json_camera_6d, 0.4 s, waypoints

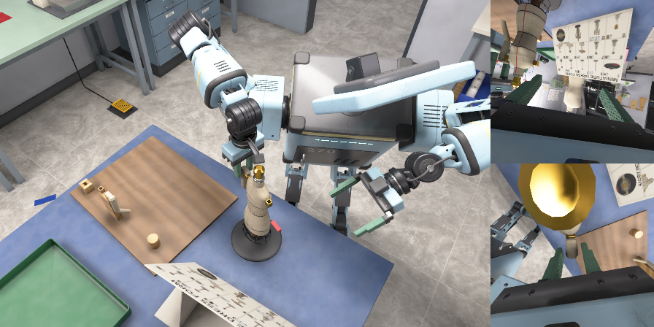R -5 17 1046, -1 65 76, -77 49 -42, 34. L 248 119 893, -83 54 16, 35 72 -60, 110. Base. Camera 1092, 0 -65 -76
{"right": {"position": [-0.005, 0.017, 1.046], "rotation": [0.643, 0.587, -0.492, -0.766, 0.488, -0.419], "gripper": 0.034}, "left": {"position": [0.248, 0.119, 0.893], "rotation": [0.441, 0.441, 0.782, 0.348, 0.719, -0.602], "gripper": 0.110}, "base": [0.000, 0.000, 0.000]}

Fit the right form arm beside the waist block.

{"right": {"position": [-0.005, 0.003, 1.030], "rotation": [0.650, 0.583, -0.488, -0.760, 0.493, -0.423], "gripper": 0.034}, "left": {"position": [0.249, 0.119, 0.893], "rotation": [0.442, 0.441, 0.781, 0.346, 0.720, -0.602], "gripper": 0.110}, "base": [0.000, 0.000, 0.000]}
